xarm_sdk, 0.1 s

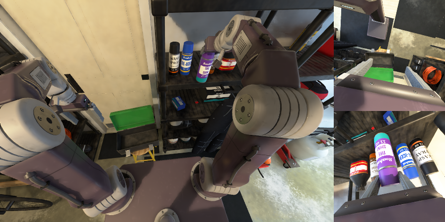R 574 -281 1546, 81 -11 -58, 14 99 1, 59. L 345 333 1360, 0 0 -100, 0 100 0, 110. Head -6 52. Camera 17 -8 1804, 61 -6 -79, -10 -99 0
right.set_servo_cartesian([573.7, -281.3, 1546.0, 178.9, 54.7, 171.1])
right.set_gripper_position(455)
left.set_servo_cartesian([345.5, 332.6, 1360.4, 180.0, -0.1, 180.0])
left.set_gripper_position(850)
head.move(-6.0, 52.0)

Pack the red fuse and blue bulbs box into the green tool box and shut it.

right.set_servo_cartesian([605.3, -285.4, 1545.8, 179.0, 55.3, 171.2])
right.set_gripper_position(378)
left.set_servo_cartesian([345.0, 332.8, 1360.7, 180.0, 0.0, 180.0])
